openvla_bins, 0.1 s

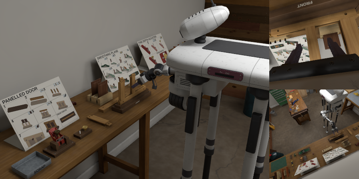R 16 -34 2000, -62 41 66, -57 34 -75, 75. Base. Camera 931, 0 -91 -41

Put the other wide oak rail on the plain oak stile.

123 131 113 119 131 121 175 128 128 128
